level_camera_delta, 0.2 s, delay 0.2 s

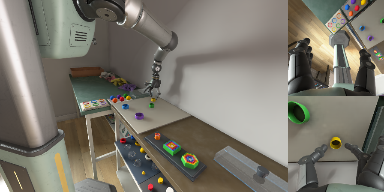R 96 386 989, -2 100 2, -59 -3 81, 46, tips 0 -33 145, 23 103 129, 0 31 147, -23 99 132. L -378 -6 885, 0 100 0, 97 0 -24, 126, tips 0 76 145, 23 -74 147, 0 -74 147, -23 -74 147. Camera 435, 2 36 93, 100 -4 0

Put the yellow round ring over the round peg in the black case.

R501521499500500499501t500500500i500500500m500500500r500504496 L500500500500500500500
